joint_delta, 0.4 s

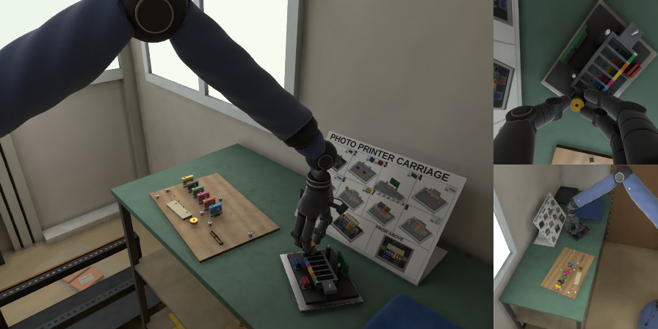R joints 23 127 -102 83 -19 40 -37, -54 -1084 67, -1 1 -100, -30 95 1, 17, tips 0 -19 176, 15 23 178, -15 18 177. Torso joints 626. Base. Camera -691 -567 736, 79 -39 -47, -45 -89 -1

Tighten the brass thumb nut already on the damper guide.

R607506521485344473892483t500519491i500481494m500485494 B500500500
